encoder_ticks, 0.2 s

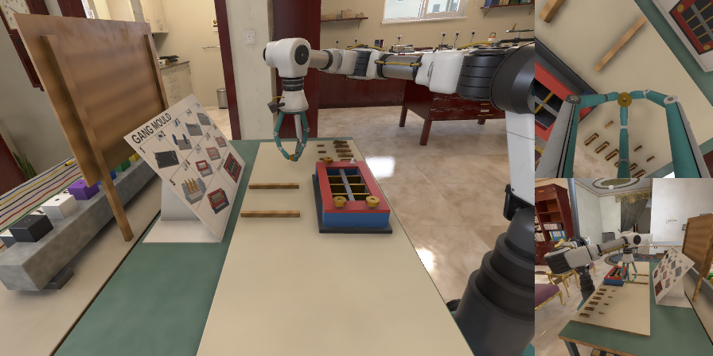R joints 97 73 -80 103 -88 99 -65, 490 -360 78, 0 0 -100, 8 -100 0, 20, tips 0 -16 198, 15 9 199, -14 8 199. Torso joints 261. Base. Camera 641 392 417, -7 -88 -47, -99 12 -6
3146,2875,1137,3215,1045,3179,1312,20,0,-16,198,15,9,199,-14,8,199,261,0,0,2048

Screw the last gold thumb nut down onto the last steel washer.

3166,2889,1168,3268,1076,3224,1054,5,0,2,192,-10,-6,188,10,-4,189,261,0,0,2048
